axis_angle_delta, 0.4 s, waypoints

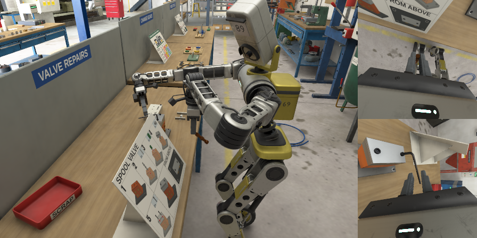R 565 -20 167, -32 78 -53, -7 54 84, 20. L 313 217 217, 0 0 -100, 0 -100 0, 11. Base. Camera 287 1079 742, 9 -87 -48, -100 -9 -1

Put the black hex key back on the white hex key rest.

right position: -0.6 1.5 -1.1; rotation: 0.43 0.65 -0.62 0.9; gripper: 1.3
left position: 0.0 0.0 0.0; gripper: 0.0
base: 0.0 0.0 0.0
